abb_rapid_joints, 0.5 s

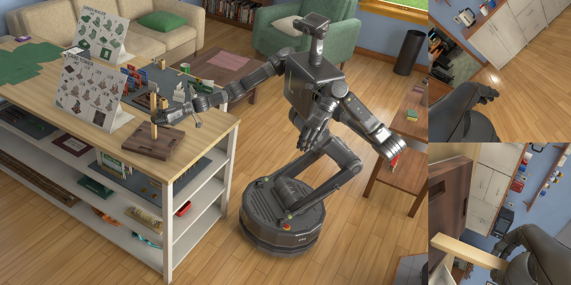R joints 65 0 -45 57 -18 -46 -21, 777 -61 148, 76 -59 -29, 62 78 4, 13, tips 13 32 124, 25 60 125, 6 61 125, -10 43 56, -22 42 51. L joints 112 101 -59 135 88 -108 57, 276 429 293, 0 0 -100, -86 -50 0, 96, tips 15 12 123, 21 -106 124, 4 -106 125, -13 -107 122, -28 -104 102. Torso joints 233. Base. Camera 1063 1453 1183, -29 -74 -60, -95 31 7
T_ROB_R: MoveAbsJ [65.1,-0.4,-45.3,57.0,-18.4,-45.6,-21.2], vmax, fine, tool0;
T_ROB_R: g_MoveTo 13.5;
T_ROB_R: Set_thumb [12.5,31.8,123.9];
T_ROB_R: Set_index [25.1,59.7,125.2];
T_ROB_R: Set_middle [6.4,60.8,124.7];
T_ROB_R: Set_ring [-9.8,42.6,55.8];
T_ROB_R: Set_little [-22.3,41.7,50.9];
T_ROB_L: MoveAbsJ [111.9,100.7,-58.6,134.7,87.9,-108.3,57.5], vmax, fine, tool0;
T_ROB_L: g_MoveTo 96.0;
T_ROB_L: Set_thumb [15.0,12.0,123.1];
T_ROB_L: Set_index [21.1,-105.7,124.2];
T_ROB_L: Set_middle [4.0,-106.2,125.3];
T_ROB_L: Set_ring [-12.6,-106.9,121.5];
T_ROB_L: Set_little [-28.1,-104.4,102.2];
Set_torso [233.4];
Set_base [0.0,0.0,0.0];

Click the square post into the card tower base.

T_ROB_R: MoveAbsJ [64.4,-0.8,-45.6,55.4,-18.9,-44.8,-20.3], vmax, fine, tool0;
T_ROB_R: g_MoveTo 0.0;
T_ROB_R: Set_thumb [20.6,68.8,105.9];
T_ROB_R: Set_index [20.7,41.3,117.3];
T_ROB_R: Set_middle [5.2,44.0,116.0];
T_ROB_R: Set_ring [-9.9,42.7,55.7];
T_ROB_R: Set_little [-21.4,41.7,51.1];
T_ROB_L: MoveAbsJ [111.9,100.4,-58.5,134.5,87.9,-108.4,57.5], vmax, fine, tool0;
Set_base [0.0,-0.3,0.0];
